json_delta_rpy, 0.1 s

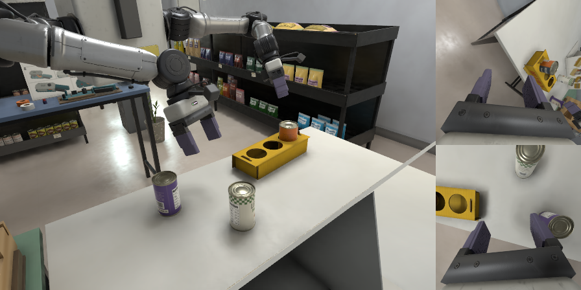R 562 -112 130, 42 9 -91, 21 -98 0, 76. L 470 341 120, 56 -19 -80, 45 -75 49, 60. Base. Camera 999 -463 411, -66 60 -46, 69 72 -6

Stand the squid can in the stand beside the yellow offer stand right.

{"right": {"position": {"x": -4.2, "y": -22.8, "z": 0.4}, "rotation": {"roll": 0.2, "pitch": -0.2, "yaw": -1.6}}}
